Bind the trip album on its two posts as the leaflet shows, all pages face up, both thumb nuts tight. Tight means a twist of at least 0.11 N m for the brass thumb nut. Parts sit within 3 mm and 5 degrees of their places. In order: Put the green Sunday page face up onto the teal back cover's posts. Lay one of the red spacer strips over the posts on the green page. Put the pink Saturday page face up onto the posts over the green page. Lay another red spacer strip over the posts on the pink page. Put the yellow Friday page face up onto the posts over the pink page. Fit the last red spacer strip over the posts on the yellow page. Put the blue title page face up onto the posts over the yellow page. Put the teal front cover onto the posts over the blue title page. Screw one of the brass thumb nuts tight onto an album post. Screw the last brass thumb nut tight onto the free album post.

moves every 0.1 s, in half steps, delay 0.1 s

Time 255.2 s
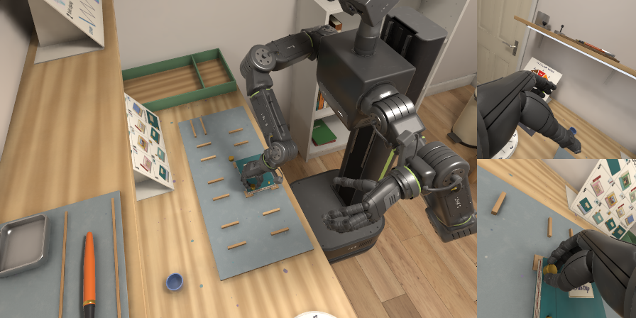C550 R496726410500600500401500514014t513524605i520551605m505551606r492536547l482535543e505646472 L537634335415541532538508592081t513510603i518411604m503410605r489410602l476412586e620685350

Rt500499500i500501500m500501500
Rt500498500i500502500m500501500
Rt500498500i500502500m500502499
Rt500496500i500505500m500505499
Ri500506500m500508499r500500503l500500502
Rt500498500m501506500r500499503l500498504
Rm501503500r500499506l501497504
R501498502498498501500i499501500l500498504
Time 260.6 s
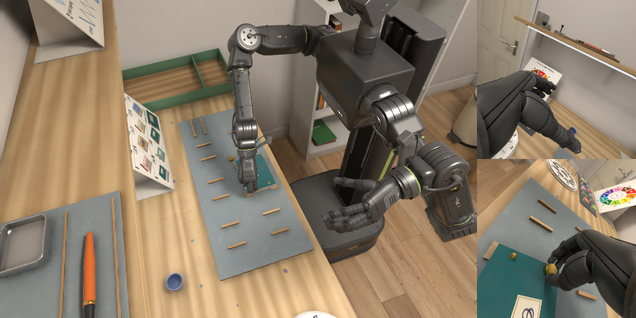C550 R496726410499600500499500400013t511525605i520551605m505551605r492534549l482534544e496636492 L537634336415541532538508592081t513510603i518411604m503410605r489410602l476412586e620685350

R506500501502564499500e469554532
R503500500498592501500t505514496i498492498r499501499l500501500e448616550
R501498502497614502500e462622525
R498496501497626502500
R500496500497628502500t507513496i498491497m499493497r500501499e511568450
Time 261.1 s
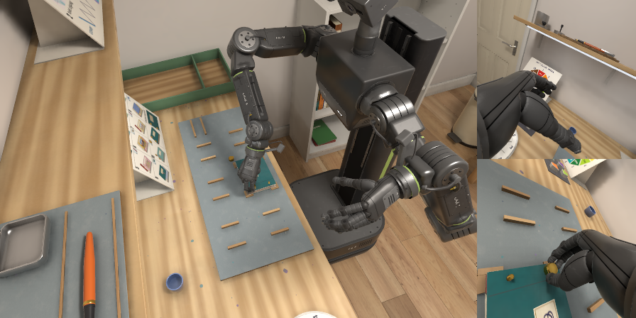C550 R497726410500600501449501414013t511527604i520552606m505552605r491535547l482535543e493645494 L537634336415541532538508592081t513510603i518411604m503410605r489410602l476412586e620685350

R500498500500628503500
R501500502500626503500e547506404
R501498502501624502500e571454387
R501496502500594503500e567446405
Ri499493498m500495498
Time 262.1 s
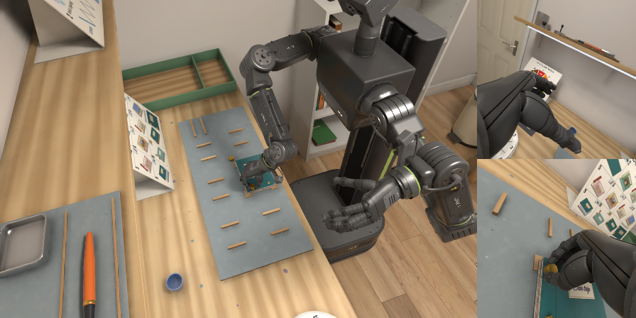C550 R496726410500600500401500513013t514526604i520550605m505553605r492536547l482535543e505646472 L537634336415541532538508592081t513510603i518411604m503410605r489410602l476412586e620685350

Rt500501500i500499500m500499500
Rt500499500i500501500m500501500
Rt500499500i500501500m500501500
R502498503t501498500i500502500m500502500
Rt501498500i500503500m500503500
Rt500495500i500508500m500505500r500499502l500499502
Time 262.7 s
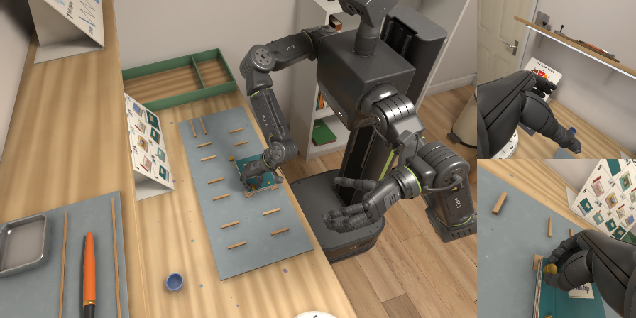C550 R496726410500600500401500513018t514524605i520553606m505555606r492536547l482535543e505646472 L537634336415541532538508592081t513510603i518411604m503410605r489410602l476412586e620685350

Rr500499503l500498503
Rt499497500i500504500r500498506l501498505
Rl500500503
R501498502500496500500m501500500r500500503l500500503
R501498502500480500500r500500502
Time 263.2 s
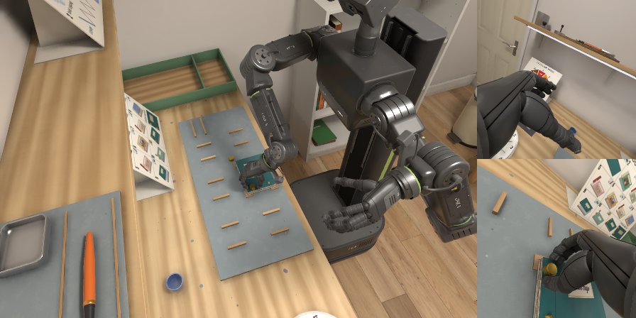C550 R496726410500600500401500513028t513519605i520560606m505560606r492534553l482534547e505646472 L537634336415541532538508592081t513510603i518411604m503410605r489410602l476412586e620685350

R500500503500456500500r500500502e473512534
R501500504500418500500e447538573
R501500504500390500500l501500501e434556603
R501498504500372500500r500500501
R500498503500366500500
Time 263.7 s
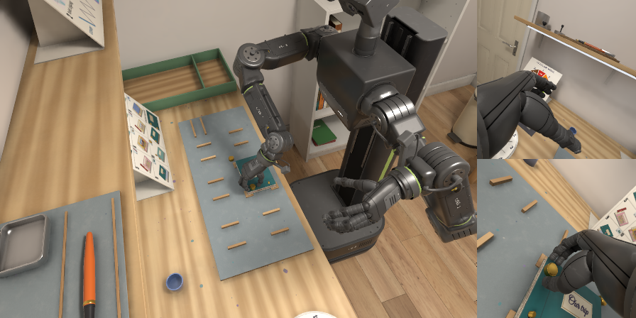C550 R497726410500600501404500472028t513519605i520560606m506560606r492534555l482533549e498650482 L537634335415541532538508592081t513510603i518411604m503410605r489410602l476412586e620685350

R502498503499364498500e471484583
R502498503499368498500e479490567
R502498503499382498500
R500498503499394498500e495494524
R497496500497402500500e493534518
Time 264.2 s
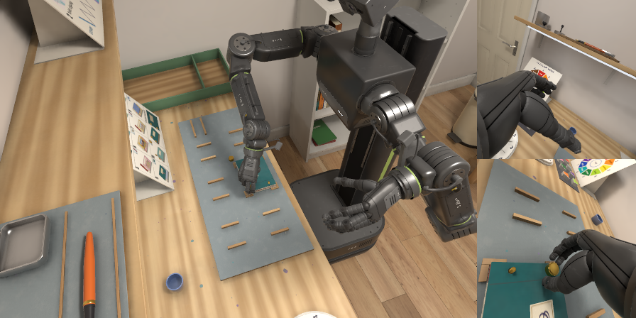C550 R497726410499600502469502405028t513519605i520560606m506559606r492534555l482533550e491650499 L537634335415541532538508592081t513510603i518411604m503410605r489410602l476412586e620685350

R498494497496404498500e492588526
R497496500498402497500
R501498504499390496500
R502500503499378496500
R504498502498370497500e534552411
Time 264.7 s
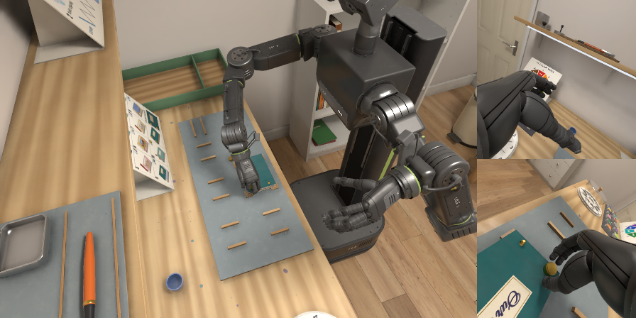C550 R496726410499600502541502409028t513519605i520560606m506559606r492534555l482533550e490664501 L537634336415541532538508592081t513510603i518411604m503410605r489410602l476412586e620685350

R506498501498368497500e546518380
R504496502499394498500e544486391
R503496500500438500500
R501496502
hold
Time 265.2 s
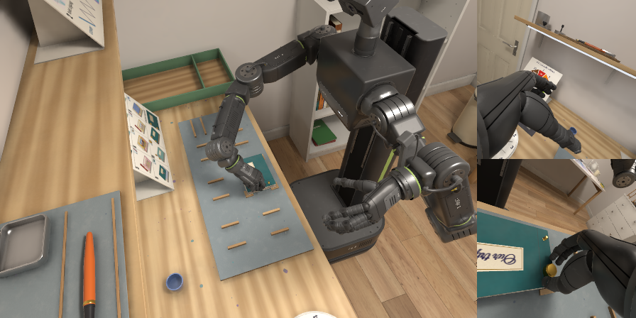C550 R496726410500600500595500470028t513519605i520560606m506559606r492534555l482533550e498669483 L537634335415541532538508592081t513510603i518411604m503410605r489410602l476412586e620685350

hold
hold
Rt500504500i500496500m500496500
Rt500506500i500494500m500494500
Ri500494500m500494500
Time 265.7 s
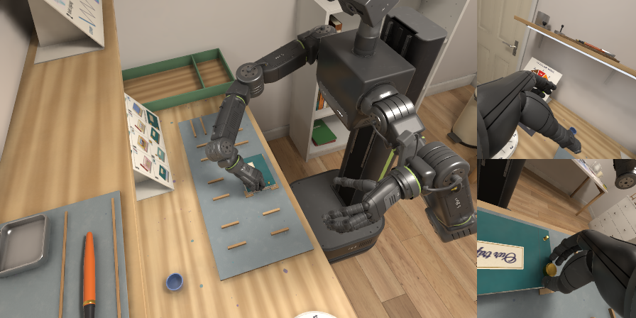C550 R496726410500600500596501471026t513520605i520559606m506559606r492534555l482533550e498668482 L537634335415541532538508592081t513510603i518411604m503410605r489410602l476412586e620685350

Rt500505500i500494500m500494500
Rt500500499i500494500m500494500
Ri500493500m500494500
Rt500507498i499496498m499497498
Rt501517495i498495497m499495496r500500498l500500498
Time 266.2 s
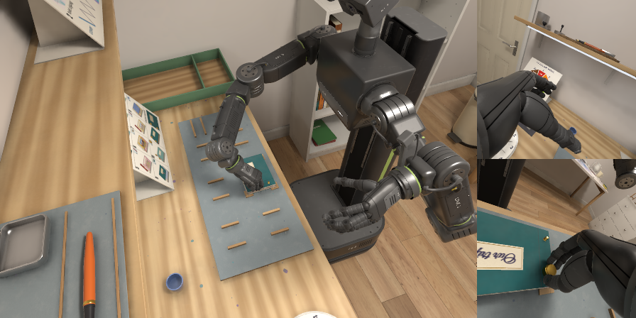C550 R496726410499600501596501471015t513522604i521550606m506550606r492534555l482533550e498668482 L537634335415541532538508592081t513510603i518411604m503410605r489410602l476412586e620685350

Rt502525492i498492496m499493495
Rm500492496r500500497
Rt503521493i498489496m500491496l500500498
Rm500490496r500500498
Rr500500498l501500498
Rr500500498l501501498
hold
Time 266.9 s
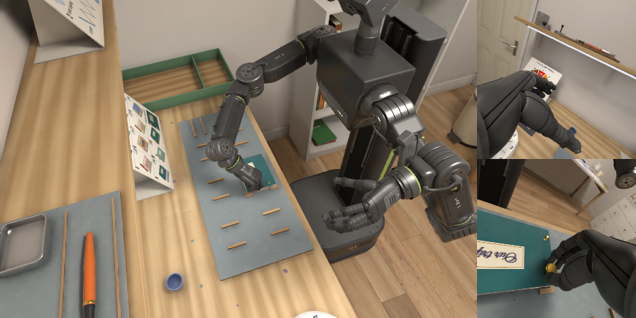C550 R496726410499600501596501471012t512526604i520551605m505551605r492534551l482533546e498668482 L537634336415541532538508592081t513510603i518411604m503410605r489410602l476412586e620685350

Rr500500498l500500498
hold
R502498503500518500500
R502498503500550500500r500501498l500501499
R502498503498576501500e464486573
R502498503497590500500
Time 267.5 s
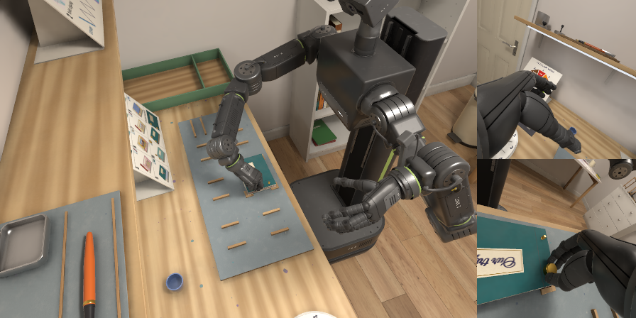C550 R496726410499600501590501456012t511526604i520551605m506551605r492534548l482534543e497668485 L537634335415541532538508592081t513510603i518411604m503410605r489410602l476412586e620685350

R500498503497596500500e470464574
R501498502497596500500t509520493m499489494r499501499
R501498502497576500500
R502498503496546498500
Rt511520493r500501500
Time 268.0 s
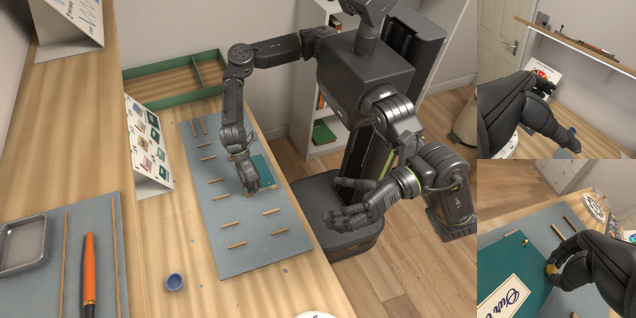C550 R496726410499600501545501411011t508527604i520550605m506552605r491536547l482535543e491660499 L537634336415541532538508592081t513510603i518411604m503410605r489410602l476412586e620685350

hold
Rt513520493m499488495
R501498502500500500500
hold
hold
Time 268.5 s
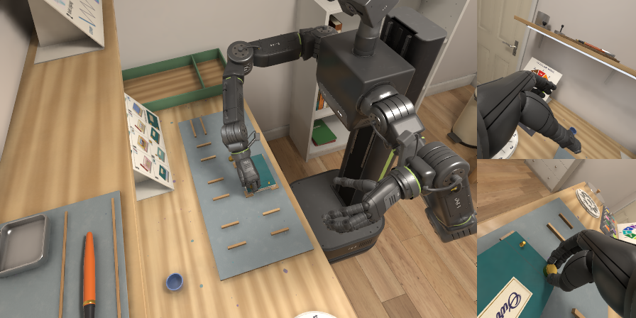C550 R496725410500600500541500409011t509527604i520550605m506552606r491536547l482535543e490658501 L537634335415541532538508592081t513510603i518411604m503410605r489410602l476412586e620685350

R501500502500532500500t513521492e504454495
R501500502500558500500e508424487
R502500503500554500500
hold
R502500503
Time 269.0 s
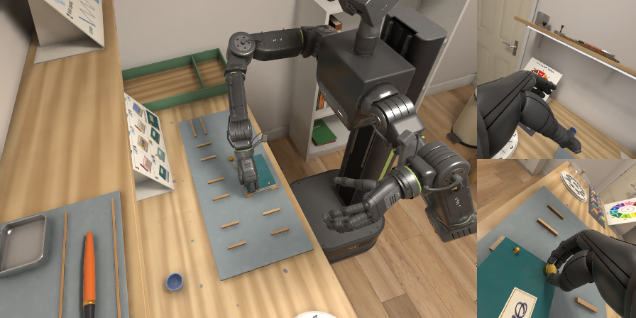C550 R496725410499600501519501402011t510527604i520550605m506551606r491536547l482535543e491649499 L537634336415541532538508592081t513510603i518411604m503410605r489410602l476412586e620685350

R502500503500504500500
hold
hold
Rt513521492m498488494
R501502502498512501500
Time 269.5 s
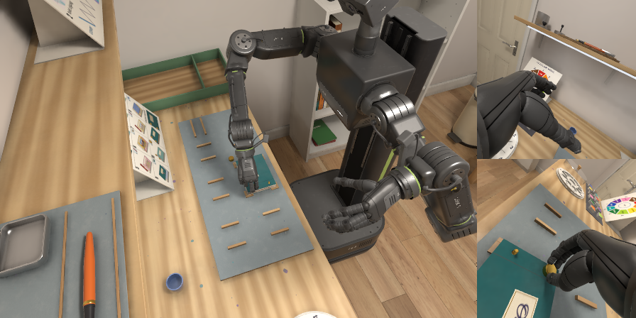C550 R496725410500600501514501401011t510527604i520550605m506552606r491536547l482535543e492647498 L537634335415541532538508592081t513510603i518411604m503410605r489410602l476412586e620685350

R501502502498530501500
R502502503500548500500e538416447
R502500503500548500500t512521492i497489496m500491496
hold
R500502503t502517493m501489495
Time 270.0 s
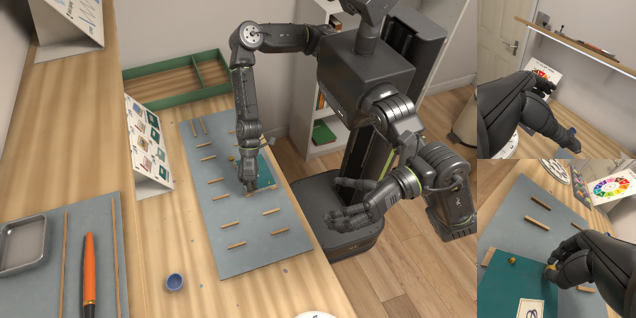C550 R497725410499600500490500401003t523533602i519548604m503550605r491536547l482535543e496636492 L538634335415541532538508592081t513510603i518411604m503410605r489410602l476412586e620685350

R498502504500504500500t492508497i499493497m501491496
hold
R499500506
Rt493505498
Rt492500501i500497499m500496498r500499501l500500501
Rt492488504i501505501m501504500r500499504l500499503
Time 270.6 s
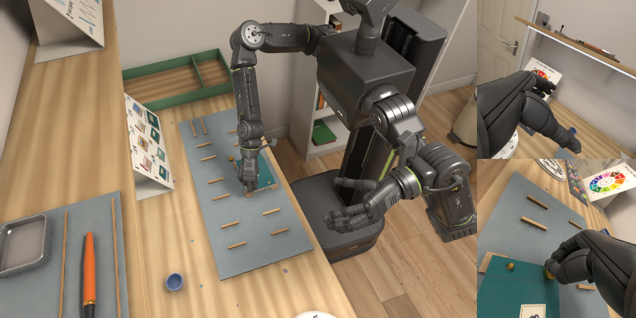C550 R497725409500600500487500401000t523541599i519547604m504548604r491536547l482535543e497634491 L538634335415541532538508592081t513510603i518411604m503410605r489410602l476412586e620685350

Rt491479505i501511501m501510501r500499505l501498506
Rt490477505i501511501m501511501r500499504l500499503
Rt488473505m500509501
Rt487478502i500503500m500503500r500500502l500500501
Rt494492500r500500502
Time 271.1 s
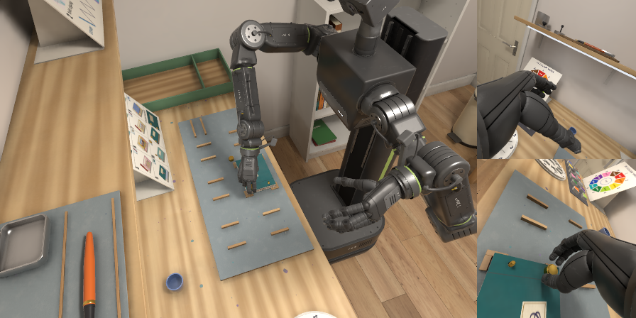C550 R496726410500600500486500401028t514519605i520559605m505560605r492534552l482533547e497634491 L537634336415541532538508592081t513510603i518411604m503410605r489410602l476412586e620685350

Rt500502500
R504490502t503506500r500500501l500500501
R502484503r500500501l500500501
R501478504e498494511
R502476503r500499501e495498514
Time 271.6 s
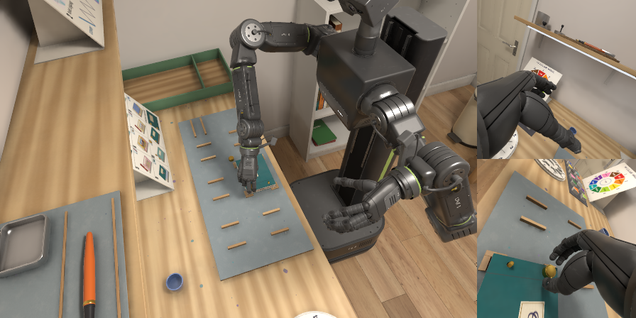C550 R496724410500600501487500401028t512518604i520559605m505560605r492534555l482533549e498633491 L537634335415541532538508592081t513510603i518411604m503410605r489410602l476412586e620685350

R502480503
hold
hold
hold
R489496523500510500500t500498500i500503500m500503500e485514531
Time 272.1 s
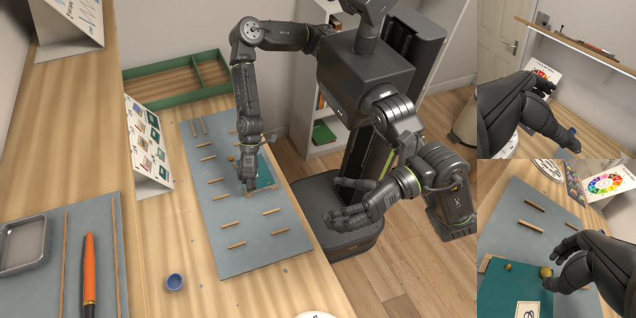C550 R496721410500600501487500401028t512519604i520559605m505560605r492534555l482533550e497633493 L537634335415541532538508592081t513510603i518411604m503410605r489410602l476412586e620685350

R477490546500522500500t500496500i500505500m500504500e471528566
R465488570498532501500i500504500e466534592
R455486585498538501500
R453488591498542501500
R451490593500544500500
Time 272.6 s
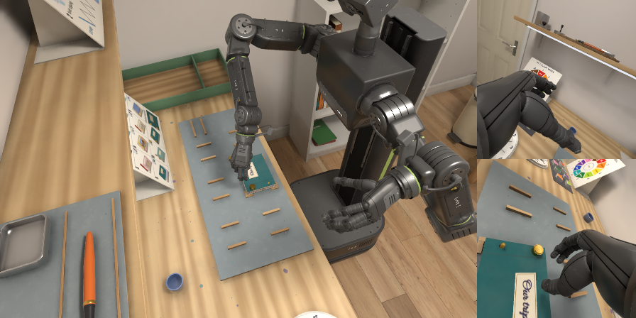C550 R491720420499600500471500404035t512515604i520563605m505563605r492534555l482533550e492637507 L537634336415541532538508592081t513510603i518411604m503410605r489410602l476412586e620685350

R454496593500544500500
R452502594500542500500e499506577
R452508594500542500500
R453510591502542499500
R459510579502536499500
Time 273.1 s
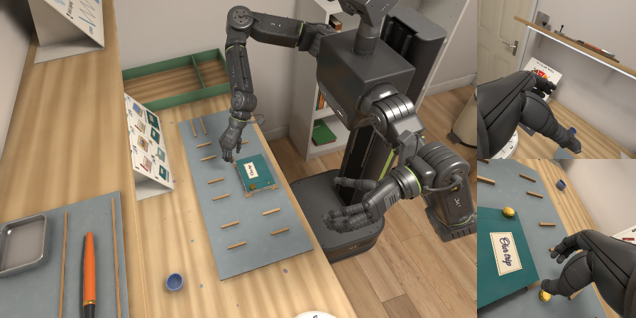C550 R479719441499600499439499420036t512515604i520563605m505564605r492534555l482533550e491639525 L537634336415541532538508592081t513510603i518411604m503410605r489410602l476412586e620685350

R467508564502528499500
R482506540500518500500
hold
hold
hold
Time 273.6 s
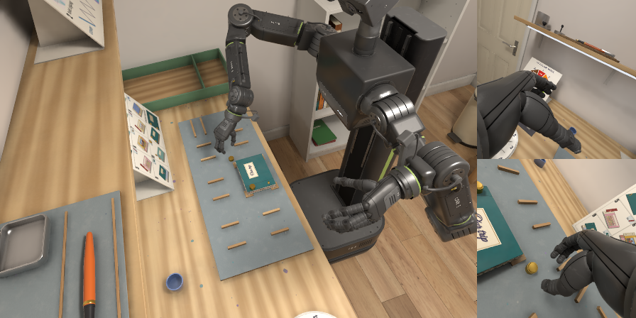C550 R474721451500600500427500432036t512515604i520563605m505564605r492534555l482533550e492642535 L537634336415541532538508592081t513510603i518411604m503410605r489410602l476412586e620685350

hold
R509520486
R518542474e488526459
R517550475e487530462
R511542487e492528471
R503530498e495524489
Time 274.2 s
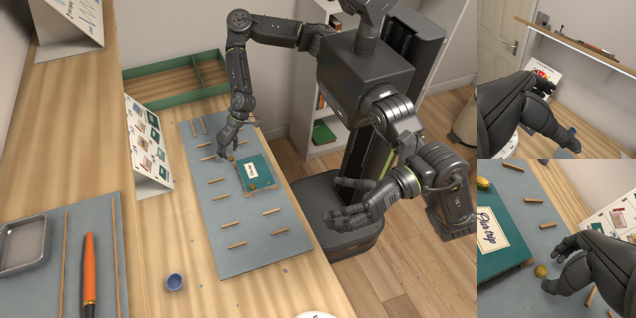C550 R475725449500600500427500432036t512515604i520563605m505564605r492534555l482533550e490645531 L537634336415541532538508592081t513510603i518411604m503410605r489410602l476412586e620685350

R501522502
hold
hold
hold
R502500503
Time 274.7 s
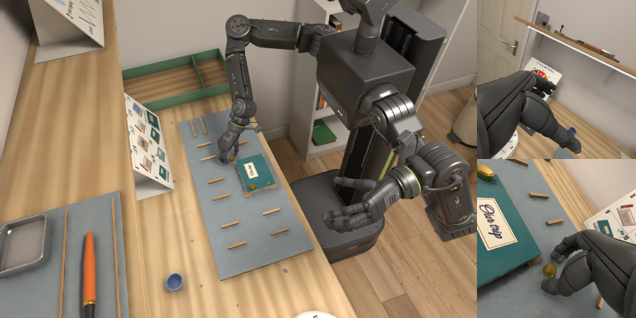C550 R476731447500600500427500432036t512515604i520563605m505564605r492534555l482533550e489649529 L537634336415541532538508592081t513510603i518411604m503410605r489410602l476412586e620685350

hold
hold
Rt500505500i500495500m500495500
hold
Rt500505500i500495500m500495500
Rt500504500i500495500m500495500
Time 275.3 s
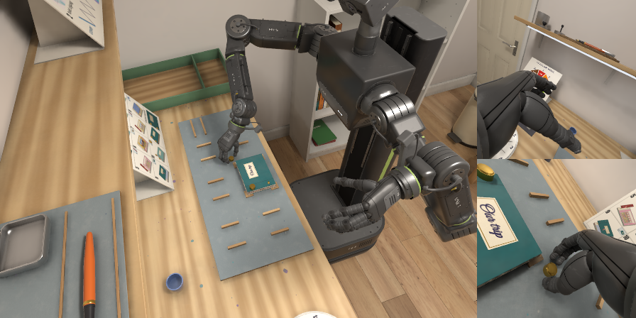C550 R476731448500600500427500432028t512519604i520559605m505559605r492534555l482533550e489649529 L537634336415541532538508592081t513510603i518411604m503410605r489410602l476412586e620685350

Rt500504500i500495500m500495500
Rt500504500i500495500m500495500
Rt500504500i500495500m500495500
Rt500504500i500495500m500495500
Rt500499500i500499500m500495500
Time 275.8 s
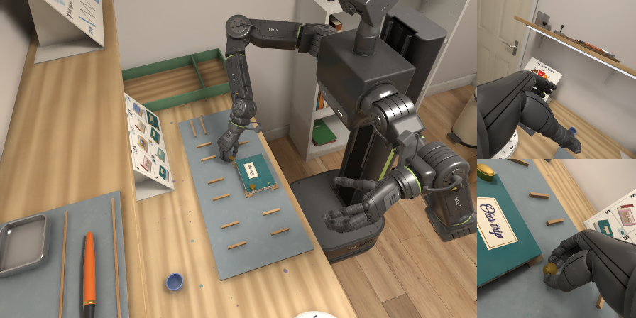C550 R476731448500600500427500432016t513524605i520553606m505552605r492534555l482533550e489649529 L537634336415541532538508592081t513510603i518411604m503410605r489410602l476412586e620685350

Rt500502499i499498499m500499499
Rt501508498i499497499m500498498r500500499
Rt501513497i499495499m500497498r500500497l501500498
R501494502t501510498i499496499m500497499
R501486502
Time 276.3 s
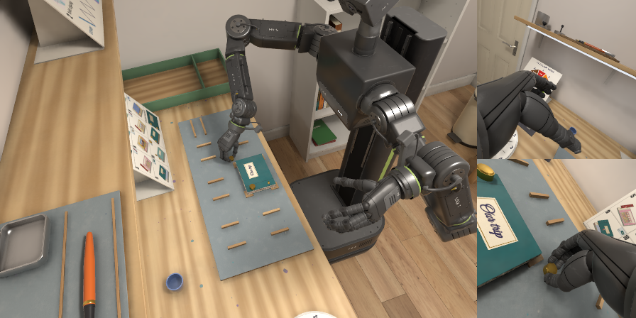C550 R476731448500600500427500432014t513525604i520552606m505551605r492534554l482533549e489649529 L537634336415541532538508592081t513510603i518411604m503410605r489410602l476412586e620685350

R501478502i499494498m500496498r500500498l500500498
R501468502r500500498
R501460502r500500498l500500498
R501452502t501509497r500500498l501501498
R501458502r500500498
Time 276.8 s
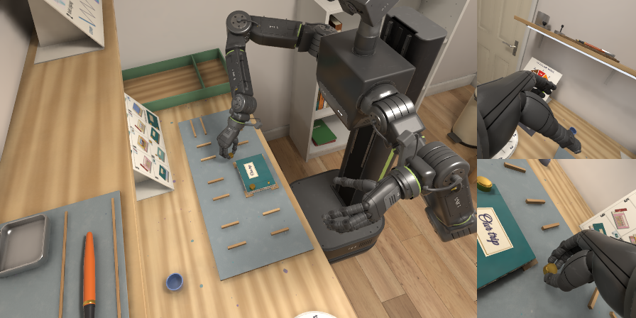C550 R476725447500600500427500432014t513525604i520552605m505551605r492533551l482533546e490646530 L537634336415541532538508592081t513510603i518411604m503410605r489410602l476412586e620685350

Rt501510497r500500498l500501498
Rr500501498
hold
Rm499495498l500501499
Rr500501499
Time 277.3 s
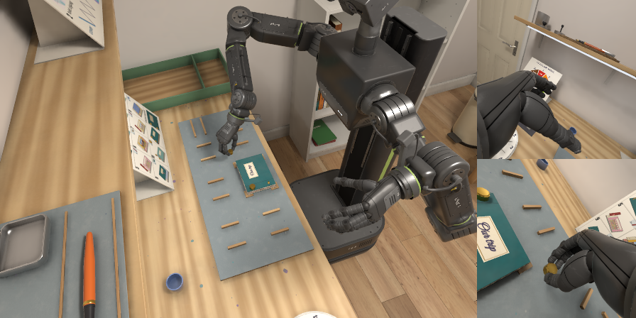C550 R476721447500600500427500432014t513525604i520552605m505551605r492534548l482534544e491642531 L537634335415541532538508592081t513510603i518411604m503410605r489410602l476412586e620685350

R504498499500498500500t501511497i499494498
R518494484500490500500
R536490464500480500500r499501499e499488464
R555488443500470500500e498484450
R565486430500464500500e498484437
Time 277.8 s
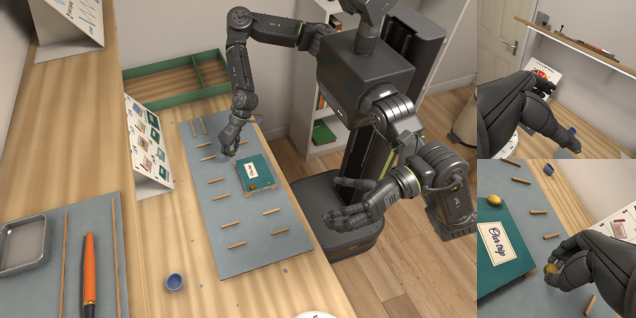C550 R480720444500600500432500427013t513525604i520552605m505551605r492535547l482535543e491642529 L537634336415541532538508592081t513510603i518411604m503410605r489410602l476412586e620685350

R573488424500460500500e499490431
R575492423500458500500e501492427
R575498423500458500500e505494425
R575502423500458500500e507498421
R575506423499460498500e506514426
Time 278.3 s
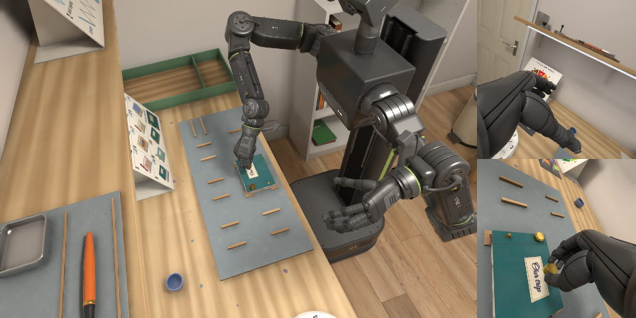C550 R495719427500600501457501410013t513525604i520552605m505551605r491536547l482535543e491639514 L537634336415541532538508592081t513510603i518411604m503410605r489410602l476412586e620685350

R573508424499460498500e505526429
R563510434499466498500e505528442
R550508449497468500500e506522451
R532506472500454500500e502518476
R516504488500434500500e500510493
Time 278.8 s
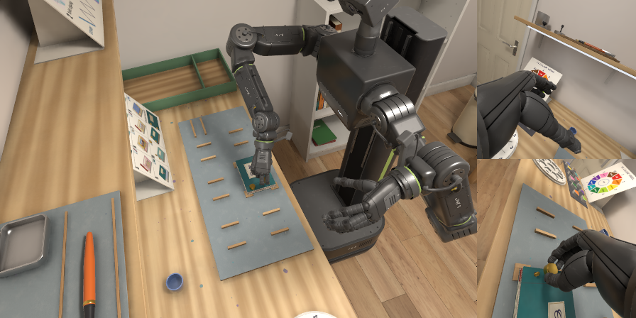C550 R509721412500600501483501401013t513525604i520552605m505551605r491536547l482535543e492642500 L537634335415541532538508592081t513510603i518411604m503410605r489410602l476412586e620685350

R505500496500418500500e489546513
R500496500497408500500e482600523
R500498503498402497500
R499500506498392497500
R501500504498384497500
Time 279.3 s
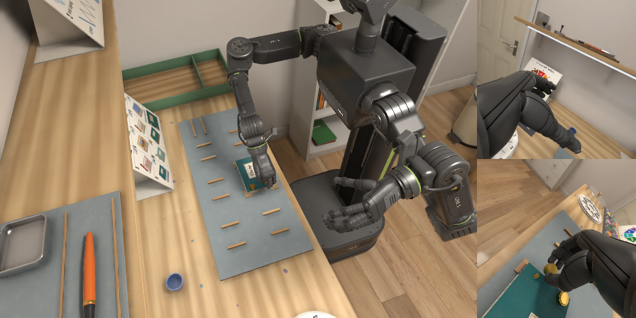C550 R509721411499600502544502410013t513525604i520552605m505551605r491536547l482535543e490655502 L537634336415541532538508592081t513510603i518411604m503410605r489410602l476412586e621684350

R504498502499380498500t500511497i499494498m501496499r500501500e525554425
R506498501499382498500e532520408
R504496502499414498500
hold
hold
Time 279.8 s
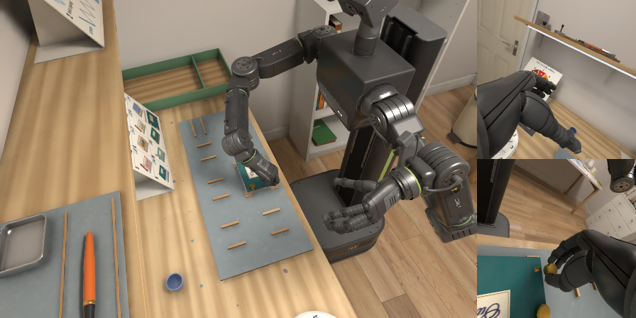C550 R510721411501600500593500464013t512526604i520551605m506551605r491536547l482535543e495667489 L537634335415541532538508592081t513510603i518411604m503410605r489410602l476412586e620685350

R500498503501496502500
hold
hold
hold
hold
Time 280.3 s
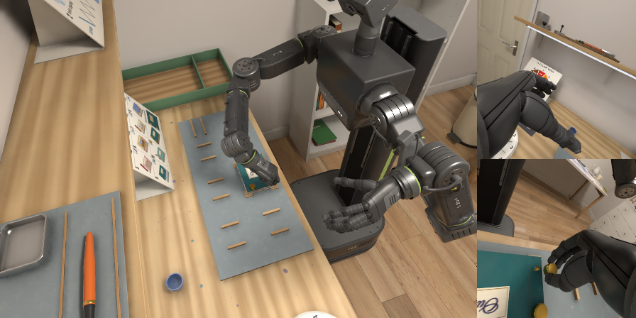C550 R509721411500600501596500471013t512526604i520551605m506551605r491536547l482535543e495666487 L537634335415541532538508592081t513510603i518411604m503410605r489410602l476412586e620685350

R504502509498500501500
R506506515
R508508521
R505508521t502511497m499494498
R503508515
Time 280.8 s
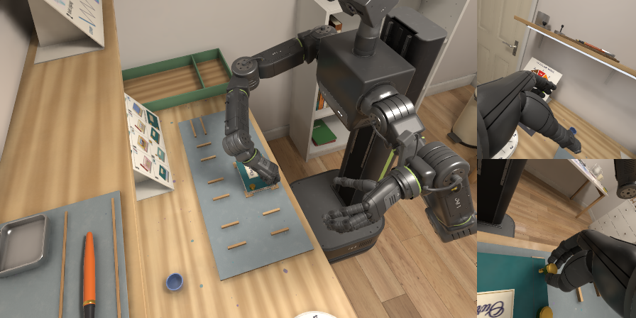C550 R510722413500600500596500471013t512526604i520551605m506551605r491536547l482535543e495667489 L537634336415541532538508592081t513510603i518411604m503410605r489410602l476412586e620685350

R501508509
R501506504
R502506503
R502506503
R502506503
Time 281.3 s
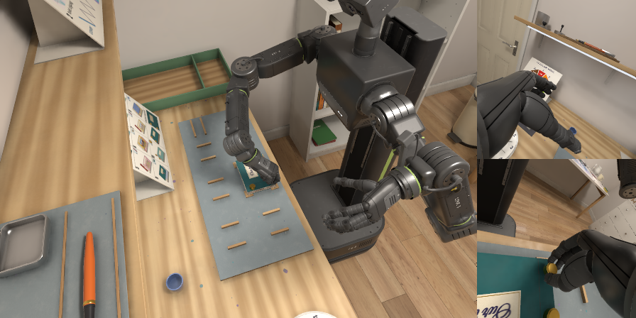C550 R510724414500600500596500471013t512525604i520551605m505551605r491536547l482535543e494668491 L537634335415541532538508592081t513510603i518411604m503410605r489410602l476412586e620685350

R501504502
hold
hold
hold
R501500504500508500500t502512497i498493498e498492507
R501500504500522500500t502513496m500495497
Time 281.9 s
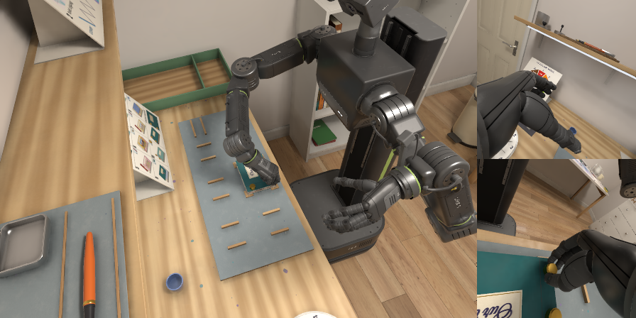C550 R510725414500600500596500471013t512525604i520551605m505551605r491536547l482535543e494668491 L537634336415541532538508592081t513510603i518411604m503410605r489410602l476412586e620685350

R501500504500560500500
R500500503500596503500e476470569
R500500503498620501500e476442569
R501498502498624501500
R501498502497614500500
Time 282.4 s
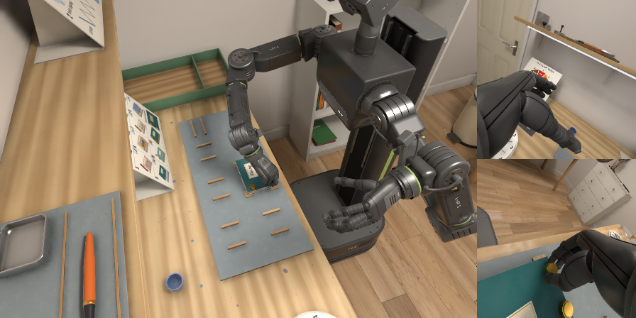C550 R510725414498600501572502430013t513526604i520552605m505551605r491536547l482535543e491663500 L537634336415541532538508592081t513510603i518411604m503410605r489410602l476412586e620685350

R502498503496598498500e514384485
R504500505496584498500e508438494
R505500506499584498500e498510507
R502500503499604498500
R501498502496624501500
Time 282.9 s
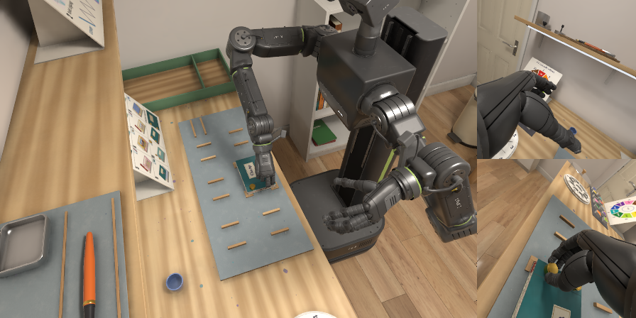C550 R511725415500600502506502400013t512526604i520552605m505552605r491536547l482535543e491646501 L537634335415541532538508592081t513510603i518411604m503410605r489410602l476412586e620685350

R500498500495638504500e507562455
R500498500497642502500e525524415
R500498500498642501500e538486393
R500498500500640503500e565432366
R501498502500640503500e591402357
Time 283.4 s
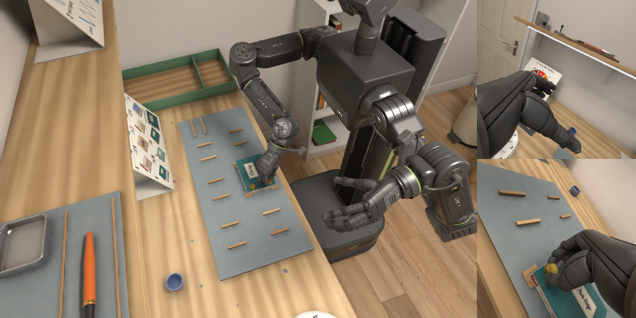C550 R511725414501600500421501439013t512526604i520551605m505551605r491536547l482535543e493655491 L537634336415541532538508592081t513510603i518411604m503410605r489410602l476412586e620685350

R501496502501626504500e600404373
R501496502501586504500e575442416
R500496503501544502500
hold
hold
